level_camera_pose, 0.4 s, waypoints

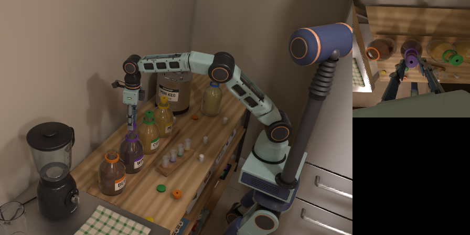R -109 940 1312, 1 100 -1, 14 1 99, 39. Base. Camera 1219, 5 56 82, 100 -9 0
R473735578501600499514501599039 B500500500

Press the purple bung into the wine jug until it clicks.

R473742578501600499514501599033
